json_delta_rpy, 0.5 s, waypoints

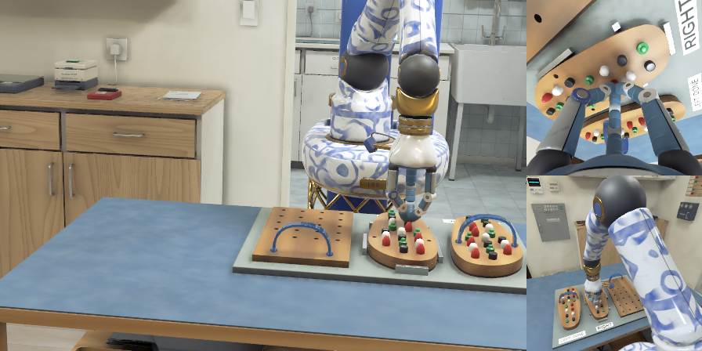R 496 101 859, 2 0 -100, -48 88 -1, 0, tips 0 -5 146, 5 5 146, -5 4 146. Base. Camera 1938 19 1269, -96 -13 -24, -14 99 3

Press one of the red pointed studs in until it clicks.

{"arm": {"position": {"x": 4.7, "y": 0.1, "z": 14.3}, "rotation": {"roll": 0.0, "pitch": 0.4, "yaw": 0.0}, "thumb": {"thumb_x": 0.0, "thumb_y": 5.6, "thumb_z": -2.1}, "index": {"index_x": -6.9, "index_y": -6.7, "index_z": -3.6}, "middle": {"middle_x": 6.5, "middle_y": -5.1, "middle_z": -3.6}}, "base": {"forward": 0.3, "left": 0.5, "turn_left": 0.0}}
